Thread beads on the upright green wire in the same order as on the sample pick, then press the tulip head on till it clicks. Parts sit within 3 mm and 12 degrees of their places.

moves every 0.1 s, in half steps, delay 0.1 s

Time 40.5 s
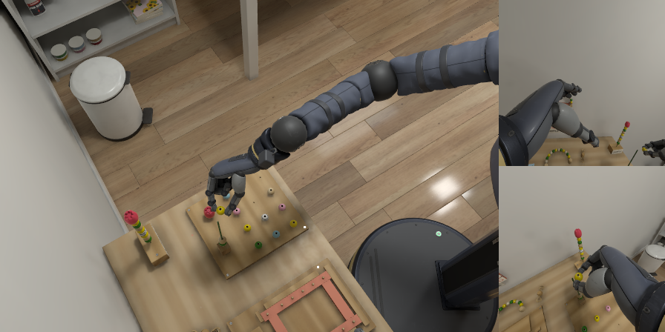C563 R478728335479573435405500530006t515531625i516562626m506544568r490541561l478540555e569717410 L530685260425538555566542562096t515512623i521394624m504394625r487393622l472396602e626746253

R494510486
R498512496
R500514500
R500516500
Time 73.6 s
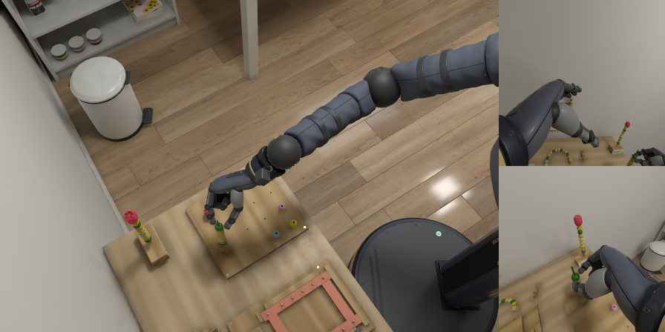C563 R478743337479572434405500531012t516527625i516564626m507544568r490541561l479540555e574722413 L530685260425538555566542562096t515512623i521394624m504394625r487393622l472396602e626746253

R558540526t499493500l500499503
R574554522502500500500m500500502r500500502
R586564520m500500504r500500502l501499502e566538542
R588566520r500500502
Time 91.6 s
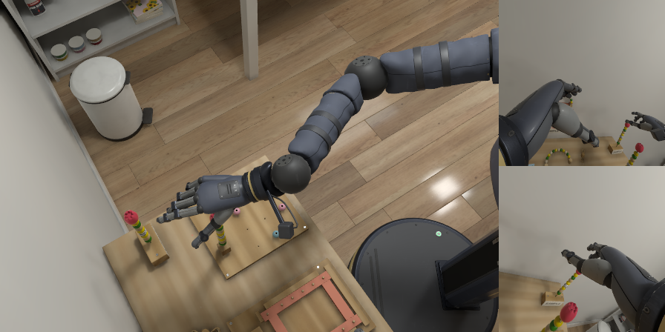C563 R468715326448585491416448485034t573576594i522633607m504618625r485593622l471564602e558700401 L530685260425538555566542562096t515512623i521394624m504394625r487393622l472396602e626746252

Rt489509495m500511489r500513490l498521487
Rt494503499r500508492l500508493
R500506500l501505495
R502516500t499501499r500505496l500504496
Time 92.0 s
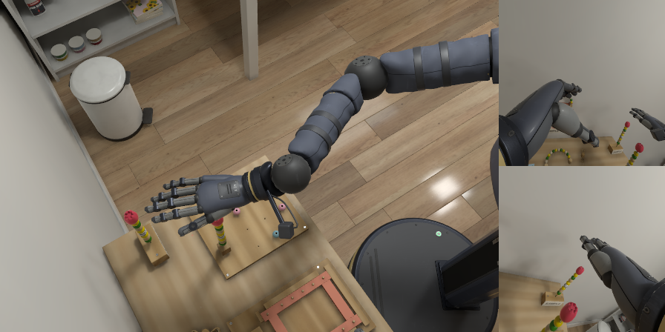C563 R468715326448585491416448485030t557603576i526643597m504653602r483640602l460618589e558700401 L530685260425538555566542562096t515512623i521394624m504394625r487393622l472396602e626746252

R502536500e506512502
R502558500e510522500
R500578502r500501499e514532496
R502588500r500501498
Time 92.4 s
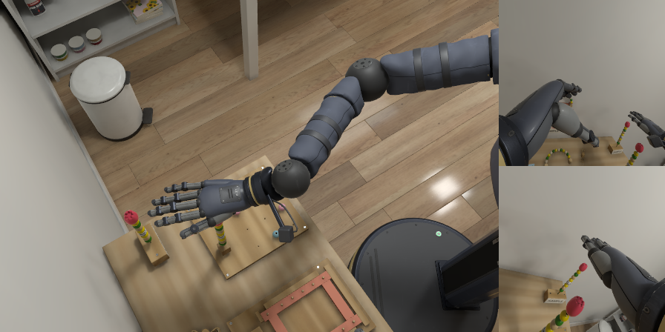C563 R468725326448585491416448485029t556604575i526643597m504653602r483645598l460622585e560705401 L530685260425538555566542562096t515512623i521394624m504394625r487393622l472396602e626746253

R502578500
R502562500
R502542500r500501498
R502526500
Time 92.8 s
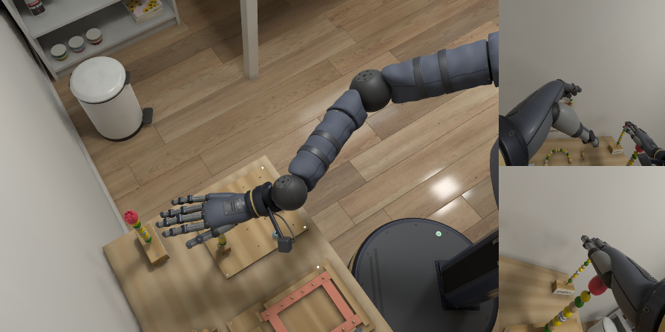C563 R468739326448585491416448485029t556604575i526643597m504653602r483644599l460622585e563710399 L530685260425538555566542562096t515512623i521394624m504394625r487393622l472396602e625746252

R500516500
R500514502
R500512500r499503497
R500512500
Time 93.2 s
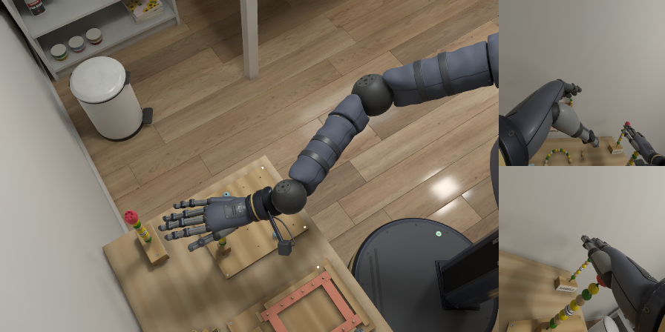C563 R469744326448585491416448485029t556604575i526643597m504653602r483643601l460622585e564712398 L530685260425538555566542562096t515512623i521394624m504394625r487393622l472396602e626746252

R500516500r499503496
R500524502
R500530502r500500499
R500536504r500499501
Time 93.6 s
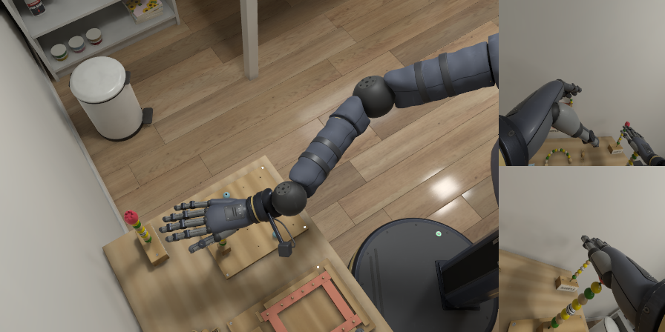C563 R469745326448585491416447484029t556604575i526643597m504653602r482646597l460622585e564713398 L530685260425537555566542562096t515512623i521394624m504394625r487393622l472396602e626746253

R500542504
R498540504e506508500
R498542506e506508500
Re508514500
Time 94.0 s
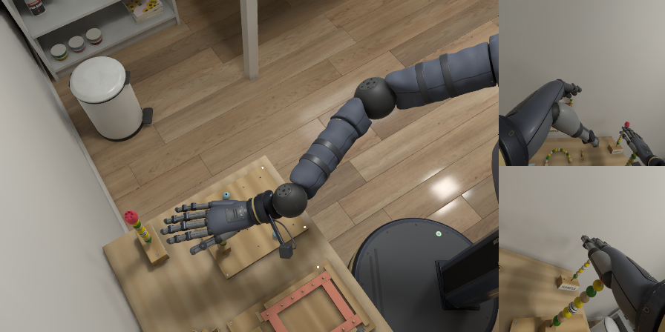C563 R469746325448585491416447484029t556604575i526643597m504653602r482645597l460622585e564712397 L531685260425537555566543562096t515512623i521394624m504394625r487393622l472396602e626746253

hold
hold
hold
R496530506
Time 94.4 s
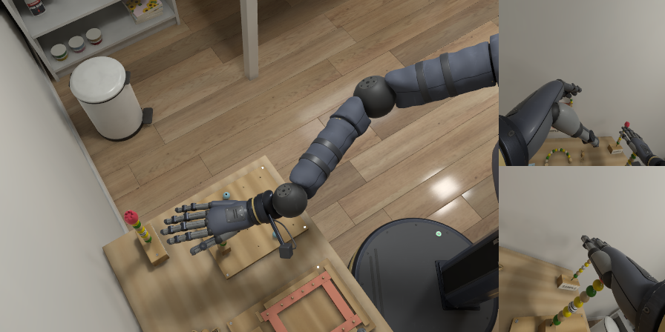C563 R469746325449585492416448484029t556604575i526643597m504653602r482645598l460622585e564712397 L531685260425537555566543562096t515512623i521394624m504394625r487393622l472396602e626747253

R496516506
R496490504
R500466504
R504454510
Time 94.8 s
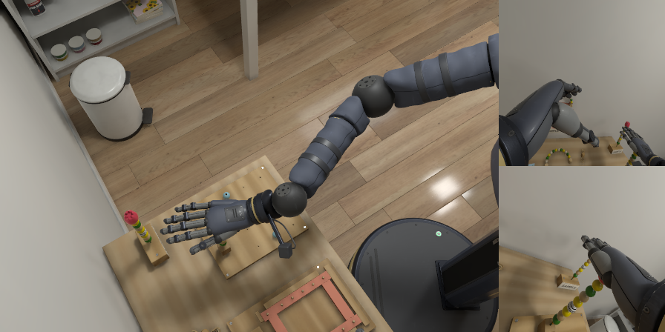C563 R469744326450586492416449484029t556604575i526643597m504653602r482645598l460622585e564712399 L530686260425538555566542562096t515512623i521394624m504394625r487393622l472396602e625747252

R512458522
R520474546
R526490568e516498576
R530500586
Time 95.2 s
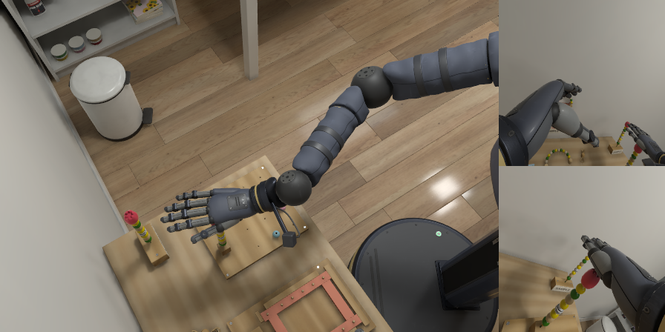C563 R471737331448585491416448485029t556604575i526643597m504653602r482645598l460622585e564711405 L530685260425537555566542562096t515512623i521394624m504394625r487393622l472396602e625747252

R532500596
R534500596
R532500588
R526502568e530488566
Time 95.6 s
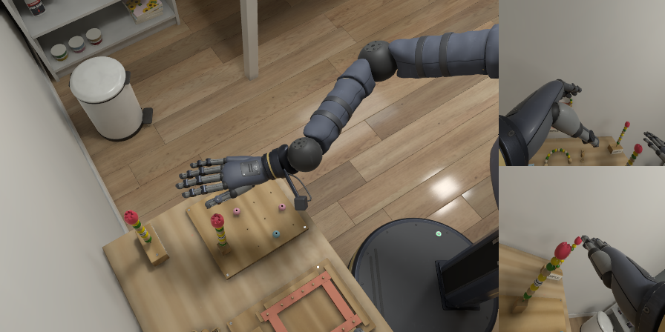C563 R478737350448585491416447485029t556604575i526643597m504653602r482645598l460622585e571712424 L530685260425538555566542562096t515512623i521394624m504394625r487393622l472396602e626746253

R518502548e520488546
R510500528
R504500514
R502500506
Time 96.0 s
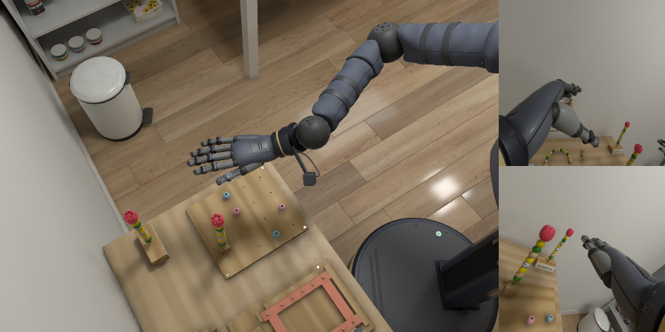C563 R483737362448585491416447485029t556604575i526643597m504653602r482645598l460622585e577710435 L530685260425538555566542562096t515512623i521394624m504394625r487393622l472396602e625747252

hold
hold
hold
hold
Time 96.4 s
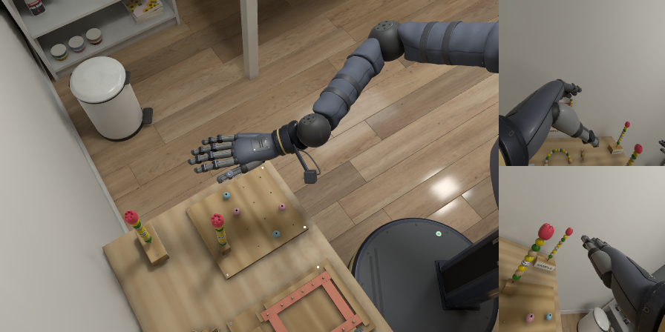C563 R483737362448585491416448485029t556604575i526643597m504653602r482645598l460622585e577710436 L530685260425538555566542562096t515512623i521394624m504394625r487393622l472396602e625747252

hold
hold
hold
hold
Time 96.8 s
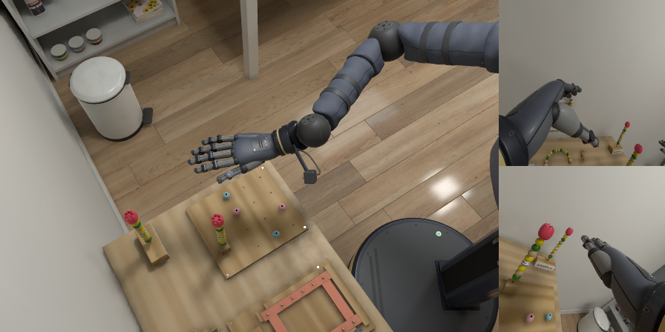C563 R483737362448585491416448485029t556604575i526643597m504653602r482645598l460622585e577710436 L530685260425538555566542562096t515512623i521394624m504394625r487393622l472396602e625747252

hold
hold
hold
hold
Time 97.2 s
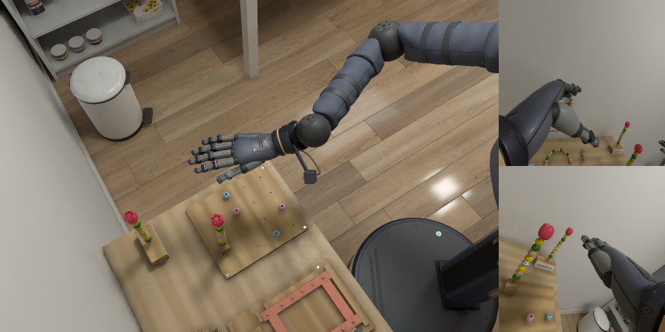C563 R483737362448585491416448485029t556604575i526643597m504653602r482645598l460622585e577710436 L530685260425538555566542562096t515512623i521394624m504394625r487393622l472396602e625747252

done
